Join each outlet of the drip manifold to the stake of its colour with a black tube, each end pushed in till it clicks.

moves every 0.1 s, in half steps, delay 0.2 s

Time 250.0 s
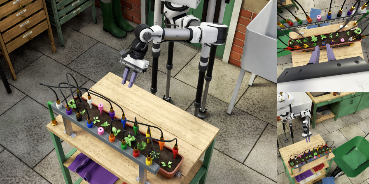C546 R485760521474590466413493548023e581734569

R436570581544452496500e430512471
R428574579544452500500e433520472
R426576580544452505500e441530474
R426574580542450508500e454540476
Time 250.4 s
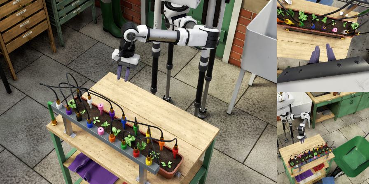C546 R475772538486598488402488515023e568736563

R426574580539450512500
R429572578537450516500
R430572568533452518500
R432576542528452521500
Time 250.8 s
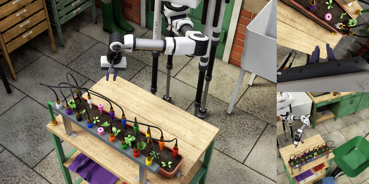C546 R460788554480597510404483476023e561744559

R434584513525450523500
R435592484518448524500
R437596467516450523500
R448582465509458520500
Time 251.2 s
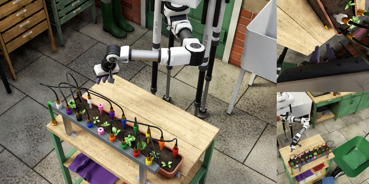C546 R446804561462590518421478442023e559757557

R461562472506468515500e496546498
R479532484502482508500e498528497
hold
R500498496498498501500
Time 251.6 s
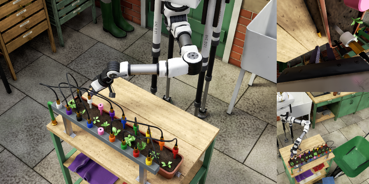C546 R437819556447584512443475422023e558766556

hold
hold
hold
R505508509495502503500
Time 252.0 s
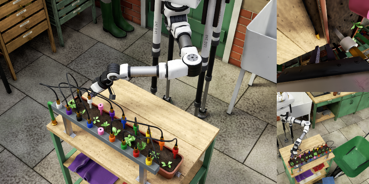C546 R436820555446584511444475421023e558766556

R510518513491502505500
R508536509494502506500
R500550500496502505500
R493556492
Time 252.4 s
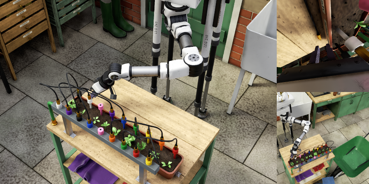C546 R438823557444583508444470423023e561767556

R491550489
R492536491
R497524495501500497500
R505512504504500491500
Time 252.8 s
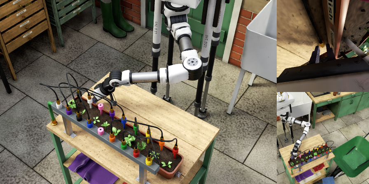C546 R436833555444582508444469424023e559773556

R510508513508498482500
R512508516510498478500
R514510520511498475500
R515510522511498475500
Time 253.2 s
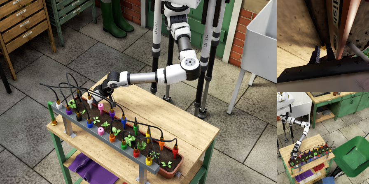C546 R438835556452587511442477422022e555771556

R515510522513498474500
R515510522513498474500
R514510520512500477500
R508508514507500484500
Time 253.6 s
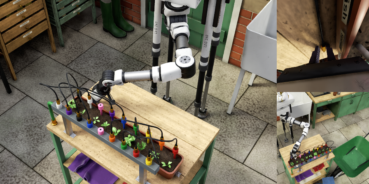C546 R440836559466593517441493420022e549767555

R501506506
R499506503
hold
hold
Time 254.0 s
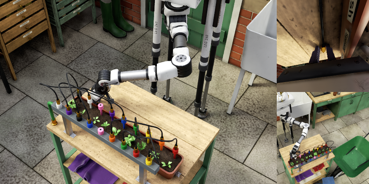C546 R441836560472594520441499419022e546766555

hold
hold
R499504503500500500478
hold
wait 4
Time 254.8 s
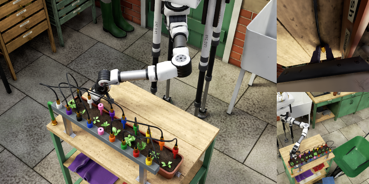C546 R441836561473594520441500419015e546766555

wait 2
R500490500
R501474502
R503448510495504499500
R506430522488508495500
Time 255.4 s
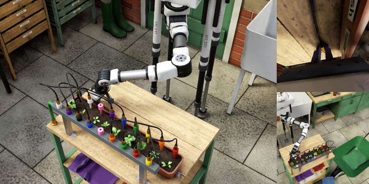C546 R441834561473594520441500419014e547765555

R512414544476514491500
R518406563465520488500
R522400575459526484500
R524398578458526483500e469396530
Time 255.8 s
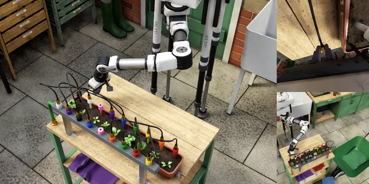C546 R443818569479597507434491426014e545749557

R523398579456526484500e462436522
R522398575456526484500e453480511
R521402557456528484500e450482513
R519410528455526482500e458454524
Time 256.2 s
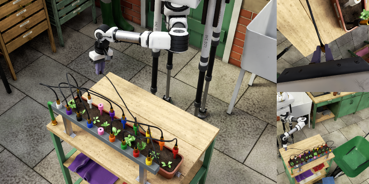C546 R448796584488597480420479444014e538735561

R517428469453528483500e485460518
R515446413452528484500e512484505
R514462372452528484500e537492500
R512466360451528482500e546484504
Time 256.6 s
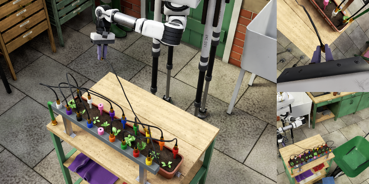C546 R451781581492587452408474469014e535729564

R512466360449528483500e551500496
R509470363449530483500e550522487
R505500377452528484500e540540482
R500534396454526485500e531532487
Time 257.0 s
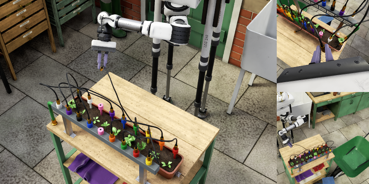C546 R454774553489567427402480496014e544729563

R491570415455526486500
R484586428458526487500
R480582445465522488500
R478560457474516492500
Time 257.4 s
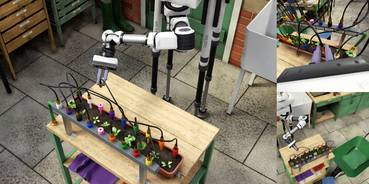C546 R452785534481543412402493518014e547736561

R484532477486510496500
hold
R500502500
hold
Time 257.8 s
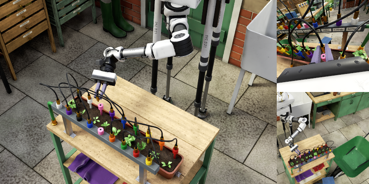C546 R449793528475533409403500526014e545739559

hold
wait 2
R507514505
R514526508
R514528504
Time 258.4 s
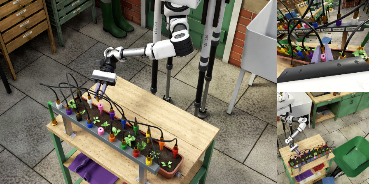C546 R450794528475534409403500526014e545740559

R506520494
R501516490
R499512491
R499510491
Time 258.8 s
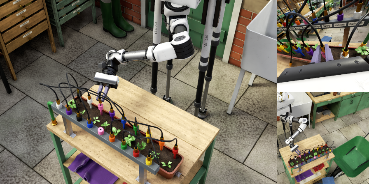C546 R452798528475534409403500526014e546743558

R499510494502500499500
R499518494e493502500
R498524497503500498500
R499522498
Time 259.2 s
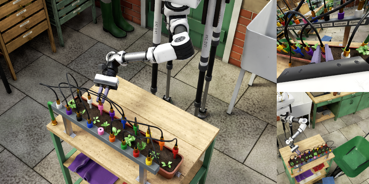C546 R452800528476534409403500526014e545743558

hold
hold
R498518497506500499500
hold
hold
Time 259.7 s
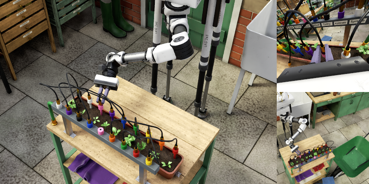C546 R452800528476533409403500526014e545743558

R501524497505500497500
R501530497508500498500
R501532497
R501534497
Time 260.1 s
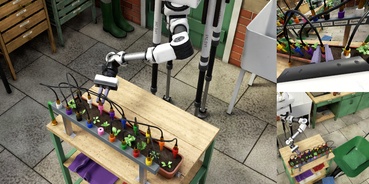C546 R452800528476534409403500526014e545744558

R501534497
R501536497
hold
R501530497
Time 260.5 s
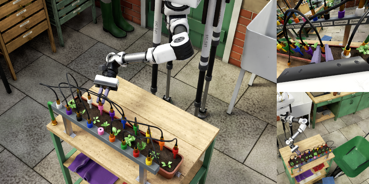C546 R452801528476534409403499526014e545744558

hold
R501532497509500495500
hold
R501534497
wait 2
R501536497511500496500
hold
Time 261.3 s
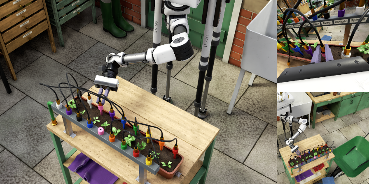C546 R452802528476534409403499526014e545745558

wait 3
R501536497
hold
hold
R501528497507500496500
R501518497505500497500
R502512499503500498500
R502506499502500499500
R502504499
hold
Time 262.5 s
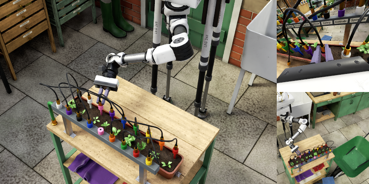C546 R452802528476534409403500526014e545744558

hold
R502504499500500500510
R502504499500500500509
hold
hold
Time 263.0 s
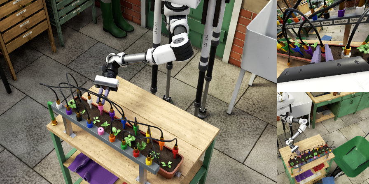C546 R452802528475533409403499526014e545744558

hold
hold
R497500499503508498500
R497498499507522496500
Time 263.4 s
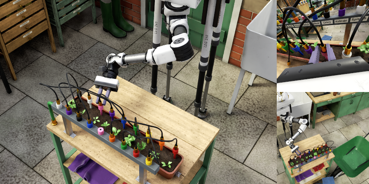C546 R452802528476534409403500526023e545745558

R497498499510532494500e559470510
R498496501510538494500
R498498501510538494500
R498498501510538494500e576498512
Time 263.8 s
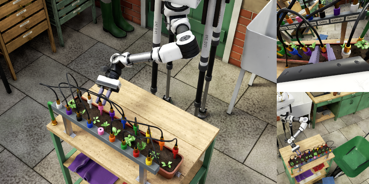C546 R451802527460540417410501544023e555740560

R498498501512538493500e573514511
R499496503512538493500e569518511
R501496502509530495500
R499496503503516498500e526504506
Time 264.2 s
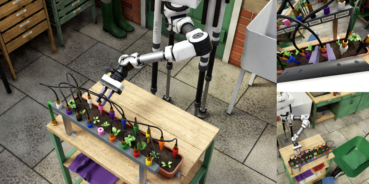C546 R451801527443549434424501565023e569741562

R498500501
hold
hold
R502500499500500500477
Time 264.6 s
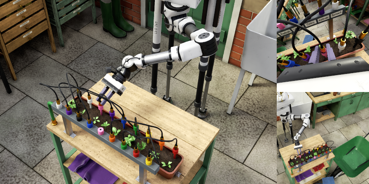C546 R451801528439550439429500571023e572741563

hold
hold
hold
hold
hold
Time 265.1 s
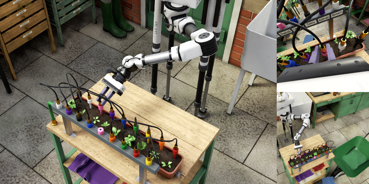C546 R451801528439550439429500571014e572741563

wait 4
R500504500
R497516499502500496500
R496530498508498493500
R498534497509490492500
R498536497509484492500
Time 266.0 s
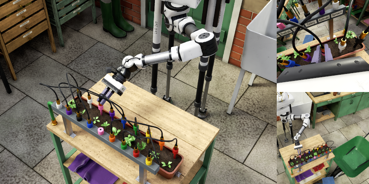C546 R451801528439551439429501571013e572741562

R498536497508488493500
R497536499505498497500
R497538499503510498500e506510499
R497538499503520498500
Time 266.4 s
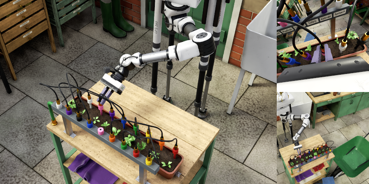C546 R451801528444552435425501566013e569742562

R497540499506522494500
R497540499508520491500e511504503
R497540499510508490500e496508498
R497542499510498490500e484512493
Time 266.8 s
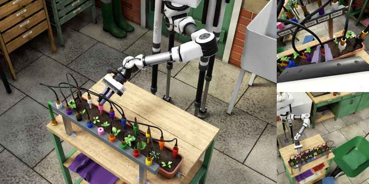C546 R451801528436550441432500574013e574743563

R496542498508486491500e474518487
R498540497506478494500e468524484
R498540497505478497500
R498540497505484497500
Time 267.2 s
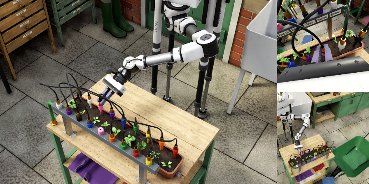C546 R451801528439551439430501571013e572746562

R496540498507498496500
R496540498509510492500
R497540499513520490500
R497538499512524489500
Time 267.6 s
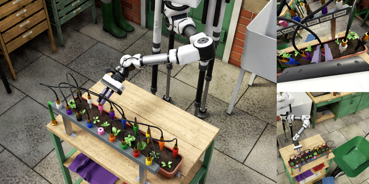C546 R451801528442549435425500567013e572747561

R497538499508518491500
R497538499504508495500
R497538499502496496500
R499536498503486498500e481518490
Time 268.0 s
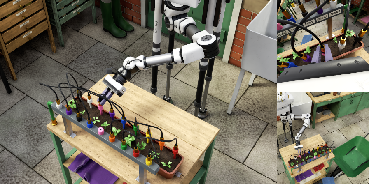C546 R451802528436552443434500575013e575746562

R499526498
R498516501504494495500
R498508501502498496500
R500502500502498499500
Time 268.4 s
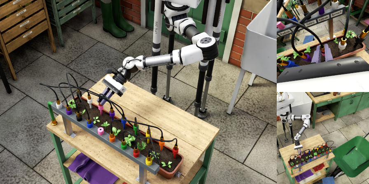C546 R451802528438549439430500571013e574747562

hold
hold
R500500500502500499512
hold
hold
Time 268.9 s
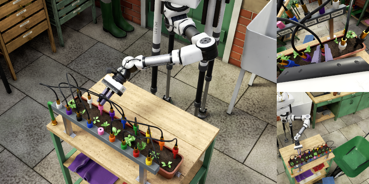C546 R451802528439550438429500570013e574747562

hold
R501500502
R507492508
R513480515
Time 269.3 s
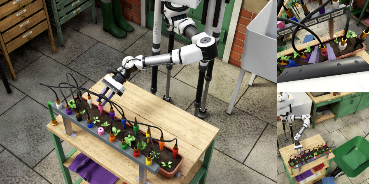C546 R451802528439550439429500570025e574747562

R526464522501504497500
R540454525505508493500e546466529
R558448524513514483500e566458543
R572446521520522475500e575454554
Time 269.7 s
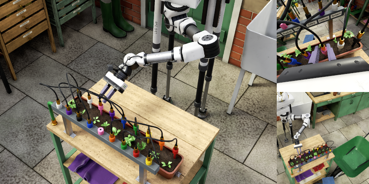C546 R455796531439552440430501572025e580741565

R578442520522528471500e571460556
R580438519523528468500e561492541
R582444515523530464500e546514524
R587452507522534462500e528510516
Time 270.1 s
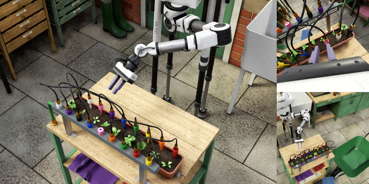C546 R469785535442569457442501581025e594735575

R592468491521534460500e511500507
R595490468519534457500
R596508447517534453500
R599518436514536453500
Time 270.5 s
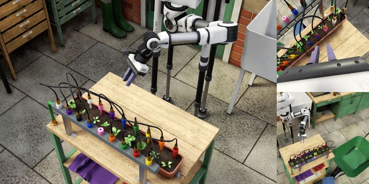C546 R487776536455587480461501592025e598736577

R600522433512536452500
R602524432508536454500
R589540438503536461500
R569566444501536474500
